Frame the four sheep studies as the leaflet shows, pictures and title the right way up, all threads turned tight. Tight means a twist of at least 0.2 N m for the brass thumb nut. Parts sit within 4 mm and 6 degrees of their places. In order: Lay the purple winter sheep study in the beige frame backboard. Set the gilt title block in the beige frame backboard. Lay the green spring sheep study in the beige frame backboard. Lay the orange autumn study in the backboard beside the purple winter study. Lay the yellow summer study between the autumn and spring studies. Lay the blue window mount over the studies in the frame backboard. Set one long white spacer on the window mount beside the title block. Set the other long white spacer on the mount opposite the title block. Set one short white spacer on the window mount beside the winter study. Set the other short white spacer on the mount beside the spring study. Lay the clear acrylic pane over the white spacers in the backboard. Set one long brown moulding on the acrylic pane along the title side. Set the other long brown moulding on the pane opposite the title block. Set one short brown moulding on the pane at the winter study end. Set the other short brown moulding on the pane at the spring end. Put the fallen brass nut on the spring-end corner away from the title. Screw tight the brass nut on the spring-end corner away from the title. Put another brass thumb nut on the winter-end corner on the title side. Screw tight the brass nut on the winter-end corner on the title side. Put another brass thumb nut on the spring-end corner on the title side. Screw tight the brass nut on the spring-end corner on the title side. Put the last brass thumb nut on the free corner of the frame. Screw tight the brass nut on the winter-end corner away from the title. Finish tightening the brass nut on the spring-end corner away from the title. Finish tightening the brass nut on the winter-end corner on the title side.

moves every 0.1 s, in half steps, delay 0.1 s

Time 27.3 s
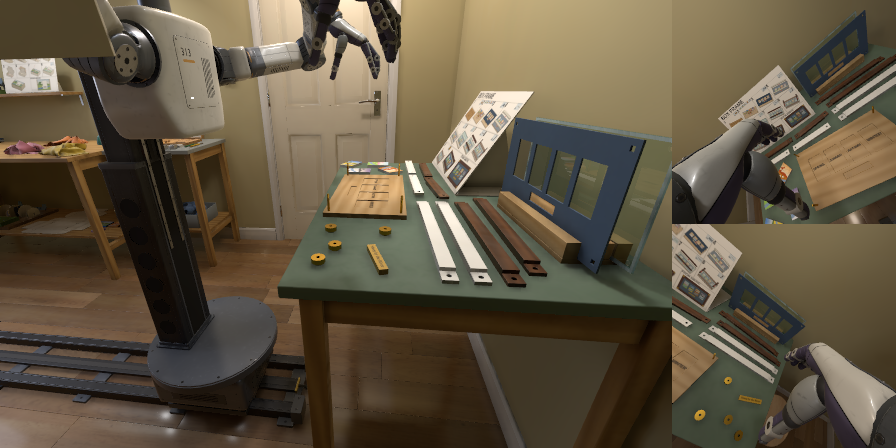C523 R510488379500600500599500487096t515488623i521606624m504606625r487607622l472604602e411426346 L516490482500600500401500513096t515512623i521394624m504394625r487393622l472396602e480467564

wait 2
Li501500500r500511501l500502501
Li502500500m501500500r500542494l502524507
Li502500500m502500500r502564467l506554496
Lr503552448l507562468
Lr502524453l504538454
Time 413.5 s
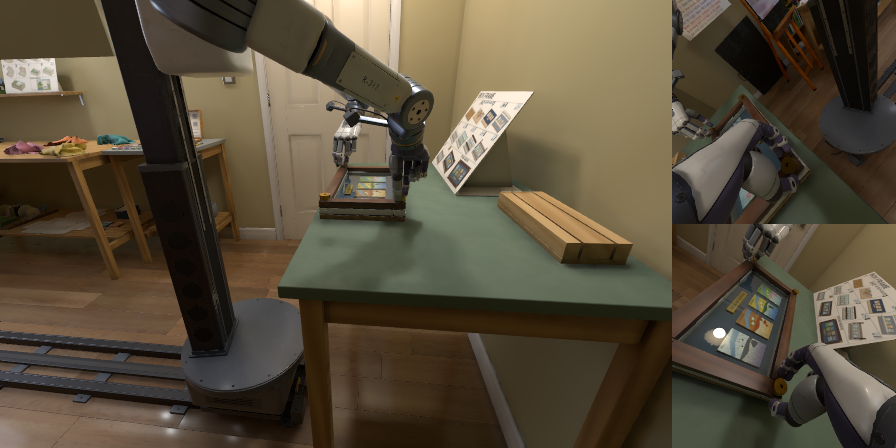C523 R538554411500600500527500596035t515522624i524571625m507572625r490540566l479539559e474475340 L507554503500600500537500593034t515478624i523429626m506428625r490459566l478460559e479473583

R501500502502424499500 L500502500500422500500e462486531
R501500502500424500500 L500502500499422498500e457498527
R503500501498424501500 L499498498499424498500e441526521
R502500499498424501500 L496500497500424500500e424556514
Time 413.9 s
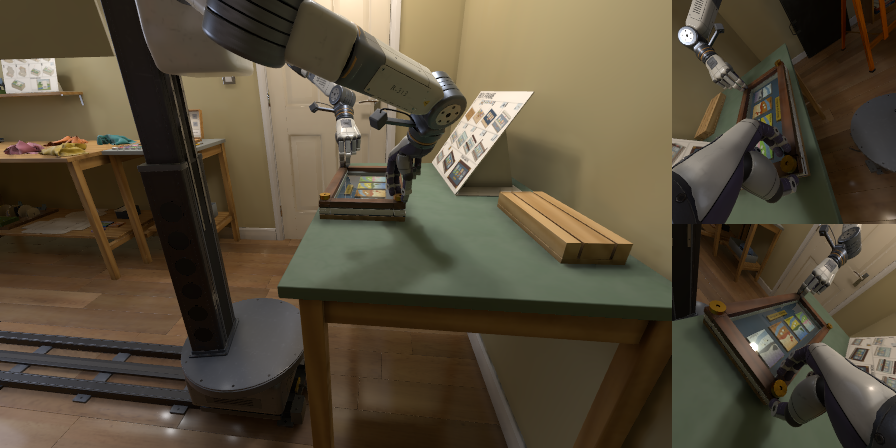C523 R538554411500600501472499596035t515522624i524571625m507572625r490540566l479539560e482479347 L508555503500600501481499598034t515478624i523429626m506428625r490459566l479461559e470471590

R500500500500424500500 L498500501500422500500e423564504
R500500500500424500500 L499500503502420499500
R500502500497420499500 L501500502502416499500
R502502499497410499500e550492557 L502504499501408497500
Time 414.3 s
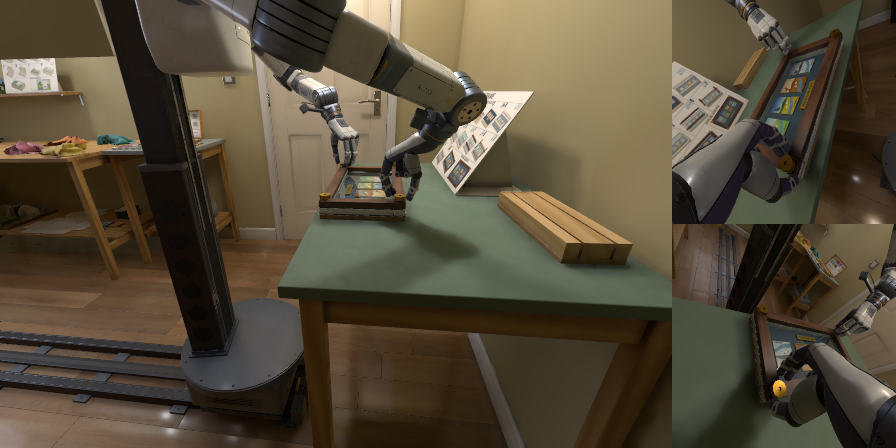C523 R538554411500600502425499566035t515522624i524571625m507572625r490540566l479539560e493480358 L507554503499600500431499572034t515478624i523429626m506428625r490459566l479461559e455483591

R502502499497398499500 L502506499501400497500
R502500499497392499500 L501504502501428497500
R500500500497394499500
R502502499497392499500e528482537 L501502502
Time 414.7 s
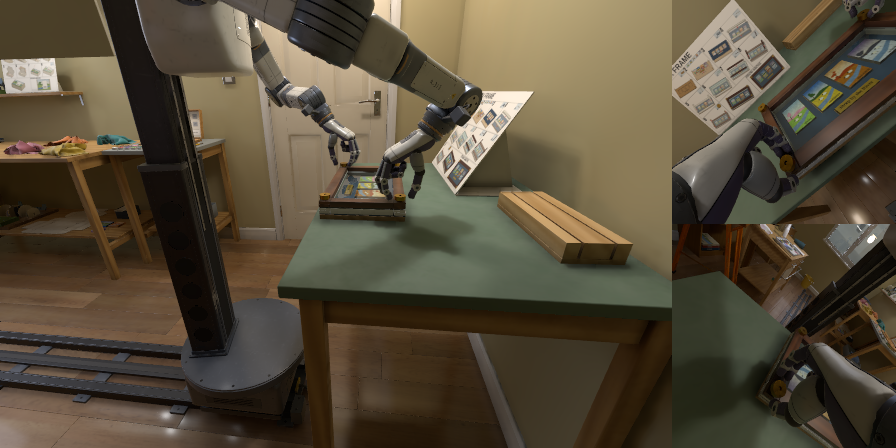C523 R538554411500600501400500498035t515522624i524571625m507572625r490540566l479539560e502479369 L507555503500600499403500524034t515478624i523429626m506428625r490459566l479461559e446498584

R502506499497396499500e525474527
R502504499497434499500
R500502500500474500500
R499502498500494500500
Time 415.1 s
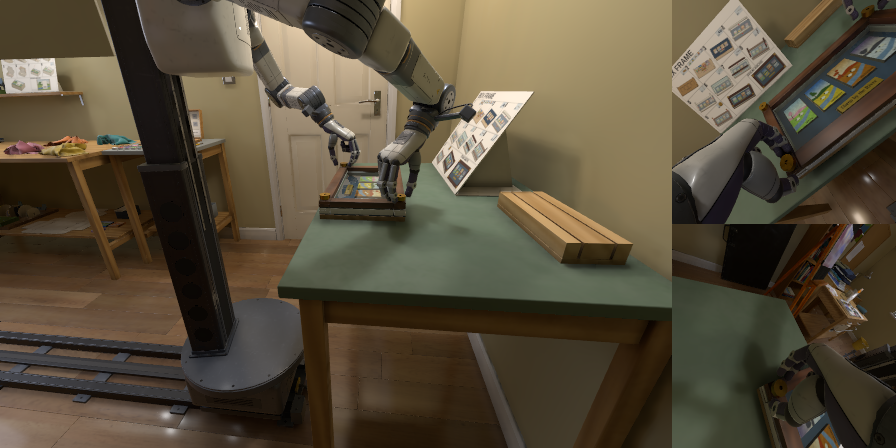C523 R538555411500600500418500442035t515522624i524571625m507572625r490540566l479539560e507475375 L507555503500600500403500524034t515478624i523429626m506428625r490459566l479461559e446499583

hold
hold
R501500502
hold
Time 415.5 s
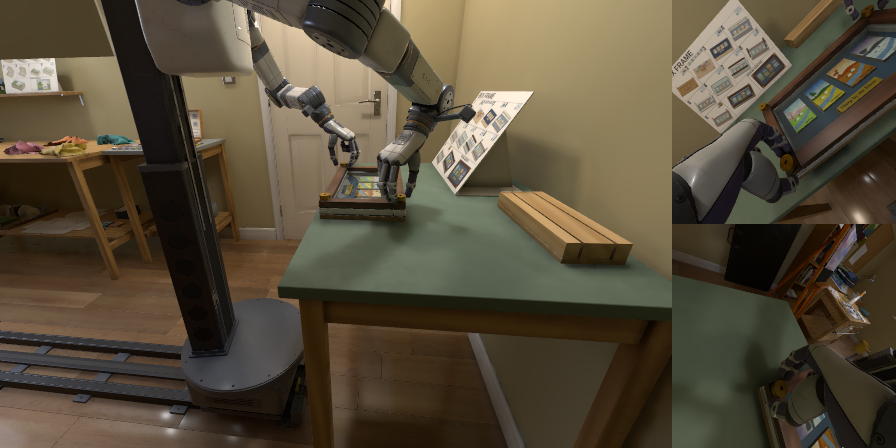C523 R538555411500600500419500441035t515522624i524571625m507572625r490540566l479539560e507475375 L507555503500600500403500524034t515478624i523429626m506428625r490459566l479461559e446499583

L502500499
hold
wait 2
Rt500504500i500495500m500495500 Lt500496500i500506500m500505500
hold
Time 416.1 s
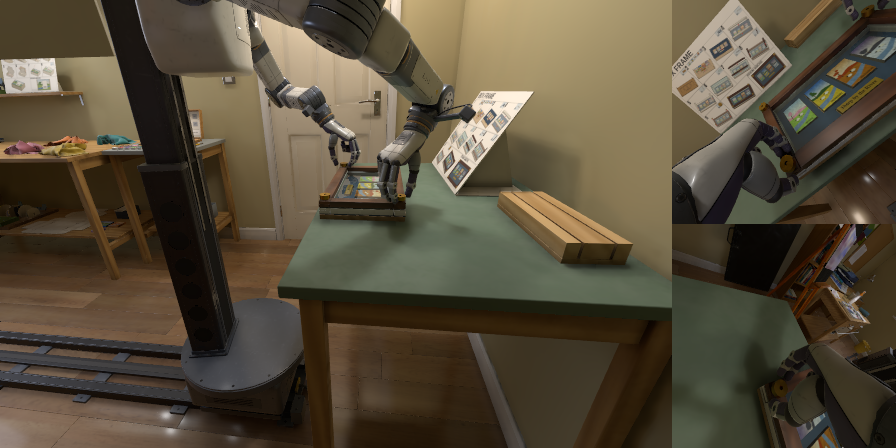C523 R538555411500600500419500441035t515522624i524571625m507572625r490540566l479539560e507475375 L508555503500600500403500524034t515478624i523429626m506428625r490459566l479461559e446499583

Rt500504500i500494500m500495500 Li500506500m500505500
Rt499504500i500494500m500495500 Lt500497501i500506500m500505500
Ri500494500m500495500 Lt500497501i500506500m500505500
Rt500504500i500494500m500495500 Lt500496500i500504500m500505500
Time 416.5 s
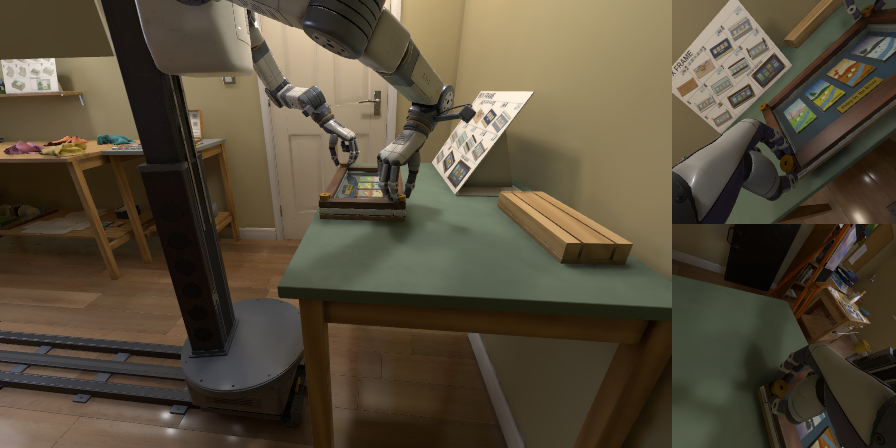C523 R538555411500600500419500441024t515526624i524565626m507566625r490540566l479539560e507475375 L508555503500600500403500524024t515474624i523435626m506434625r490459566l479461559e446499583

Rt500499500i500499500m500498500 Lt500494499i500501499m500500499
Rt501507499i499496499m499497499l500500499 Li500505499m500502499
Rt501515496i499493497m499494497r500500497l500500498 Lt501488496i499509497m500506497r500500498l500499498
Rt502521494i498490496m499491496l501500497 Lt502482494i498513496m500511496r500500497l501500497
R500500500500522500500r500500497 L500500500500520500500t502480494i498513496m500511496l501500497
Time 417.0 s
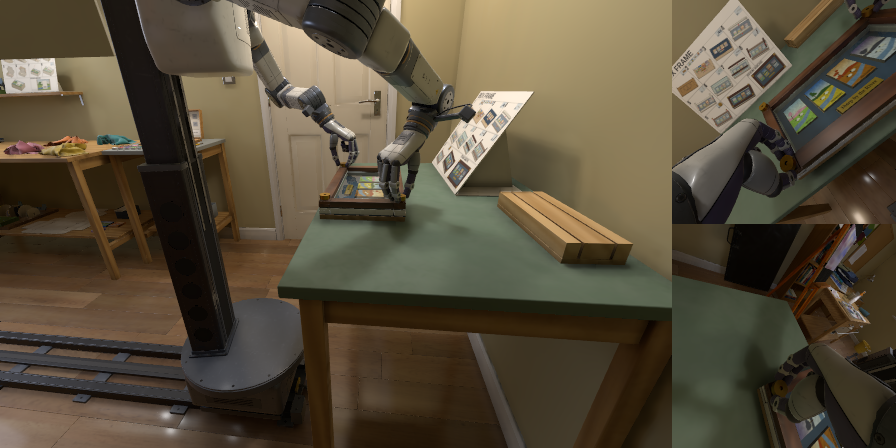C523 R538555411500600500419500441019t515528624i524562626m506562625r490540565l479539559e507475375 L508555503500600500403500524019t515471624i524438626m506436625r490459566l479461559e446499583

R498500501500564500500t502520494i498489497m500490497r500500497l501500497 L502500499501560502500t502480494r500500497l501500497
R497500499500594500500m500490496r500500497e485510479 L502500499501590502500r500500497
R499500498500596500500r500500497l500500498 L500500500498592501500l500500498
R500500500500592500500r500500497l500500498 L500500500498588501500r500500497l500500498
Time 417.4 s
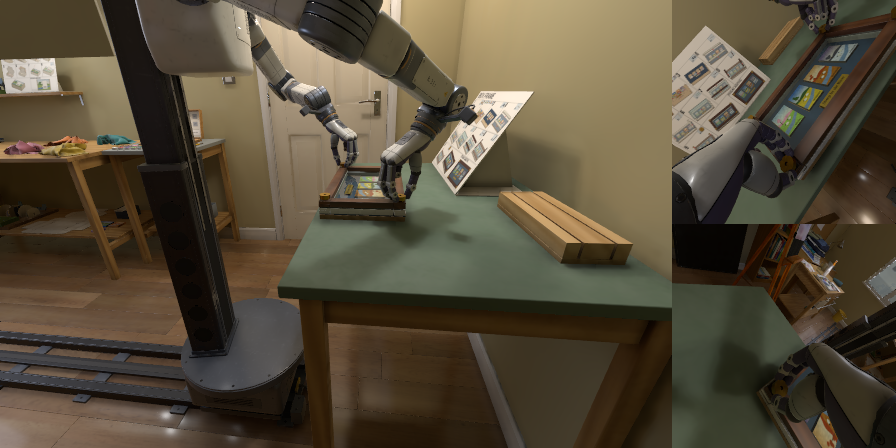C523 R538555411500600500403500477018t515529624i524561626m506562625r490540561l479539555e505477373 L508555502500600501419499558017t515471624i525439626m507438625r490460562l479461555e451490589

R500500500500584500500 L500500500498580501500
R499500498502580499500r500501498l500501498 L501500502498576501500m499508497r500499497l500499498e565444500
R499500498502578499500e464502449 L501500502498568501500
R499500498500590500500 L501500502500544500500
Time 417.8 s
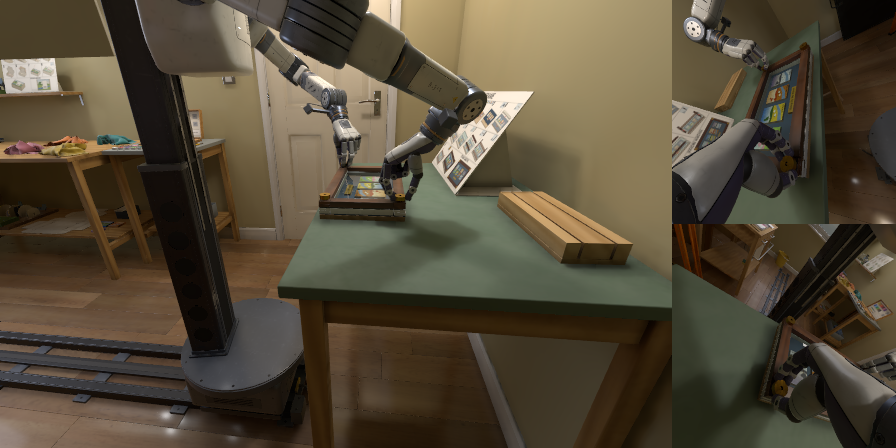C523 R538555411500600500408500540018t514529624i524561626m506562625r490540559l479539553e499479365 L508555503500600500466500594017t516471625i525439626m506438625r490460559l479460553e463477591

R500500500500604500500t504520494r500501498l500501499 L500500500r500499498l500499499
R499500498502610499500e429494424
R499500498501610497500
R501500497500602500500i498489496r499502499l500501499 Lt499480493r499499499l500499499
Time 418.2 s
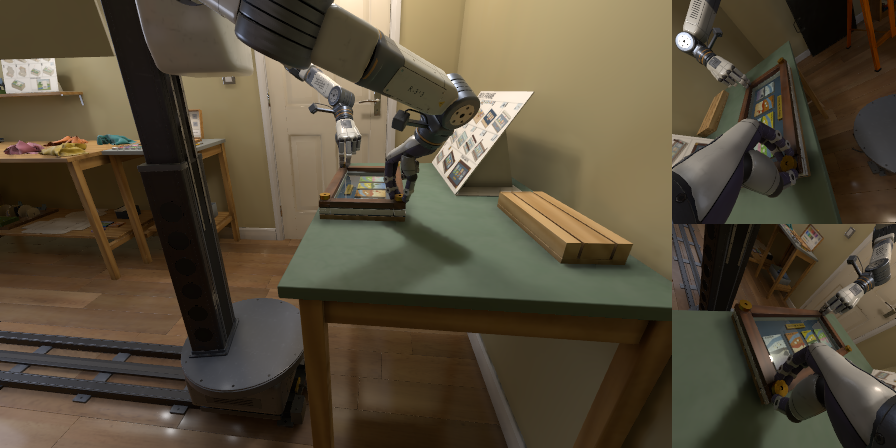C523 R538555411499600500459500591017t514529624i524561626m506562625r491541557l479541552e487479351 L508555503500600500485500599017t517471625i525439626m506438625r490458557l478459552e467475590

R501500497500596500500
R498502496499586498500e459474460
R498500496499576498500
R498500496499568498500e467494479
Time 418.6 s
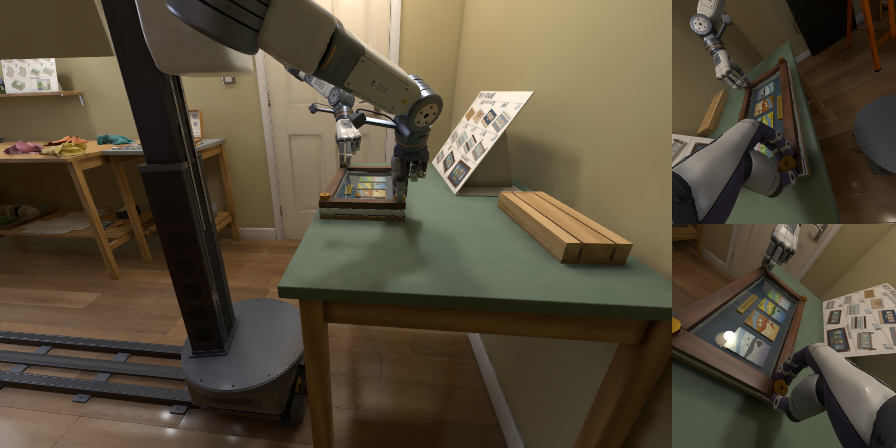C523 R538555411499600500529500596017t515530624i524561626m506562625r490543556l478542551e476475341 L508555503500600500485500599017t517470624i525439626m506438625r490457556l478458551e467475590

R497502499499566498500e460522489
R497500499499566498500e452544498
R497500499499568498500e447562507
R499500498499566498500e448570518
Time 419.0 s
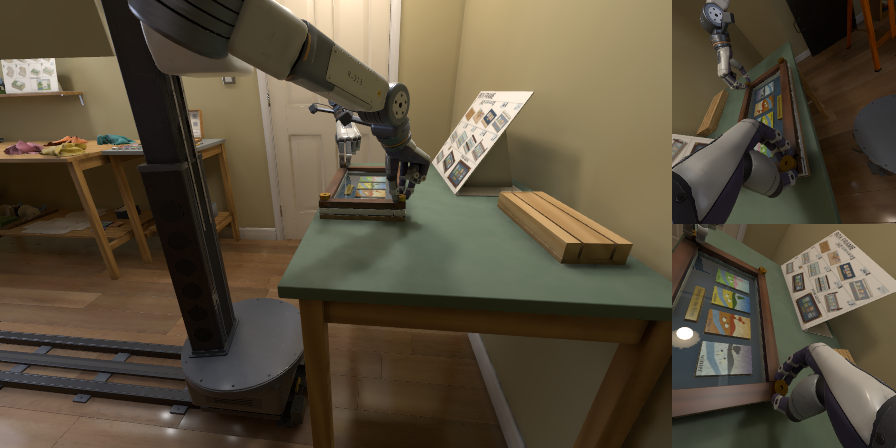C523 R538555411499600500571500570017t514530624i524561626m506563625r490543556l478542551e468478338 L508555503500600500485500599017t517470624i525439626m506438625r490457556l478458551e467475590

R499500498499542498500
R499500498497516499500
hold
Lt498480493i497513495
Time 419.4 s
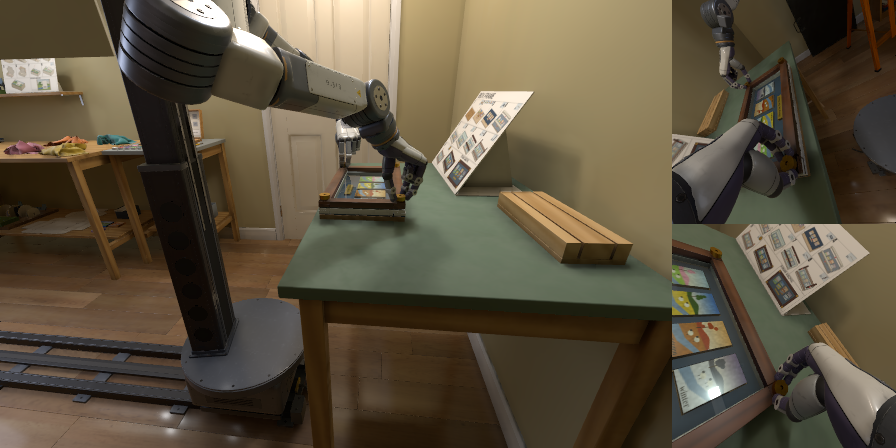C523 R538555411500600501589500545017t513530624i524561626m507563625r490543556l478542551e461488341 L508555503500600500485500599017t517470624i525439626m506438625r490457556l478458551e467475590

Rt504514496i498491497m499491497
Rt501505499i499497499m500497499
Rt500499500i500501500m500501500
Rt500497500i500503500m500503500
R501500497t500495500i500505500m500505500
Rt501492500i500510499m500507499r500500503l500499504
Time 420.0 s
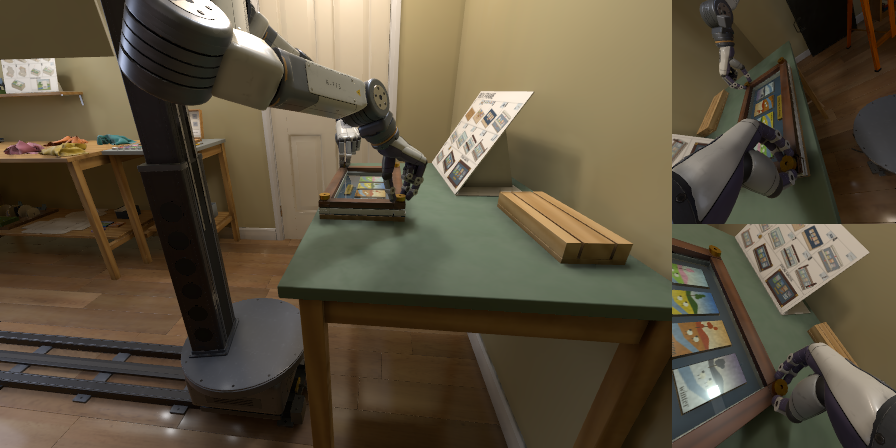C523 R538555411500600500589500545023t513527624i525564626m506566626r490543556l478542551e461488341 L508555503500600500485500599017t516470624i525439626m506438625r490457556l478458551e467475590

R500500500t501496500i499509499m500505499r500499504l500499503
Rt502498500i499505500r500498507l501498506
Ri499500500r500499504l500499503
Ri500498500m500499500r500501503l500500503
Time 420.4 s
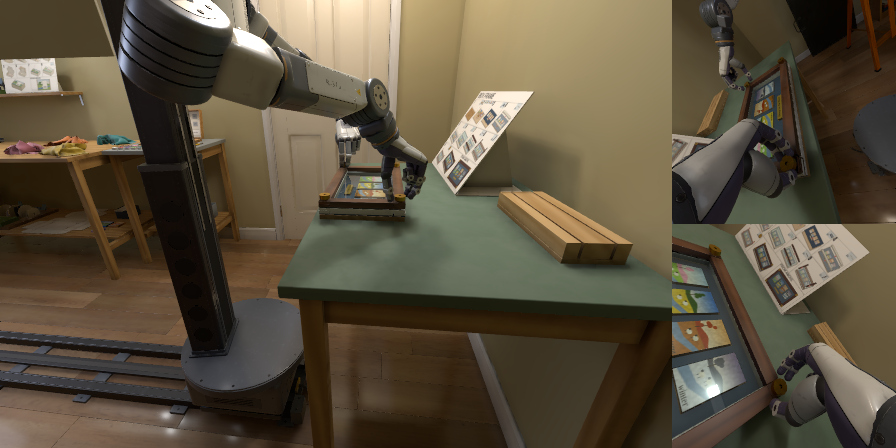C523 R538555411500600500589500545035t514522624i524573625m506571625r490541561l478540556e461488341 L508555503500600500484500599017t516471624i525439626m506438625r490457556l478458551e467475590

R500496500i500498500r500500502l500500502
R498474501500502500500r500500502
R490454503500508500500
R467464506500526500500r500500502l501500501
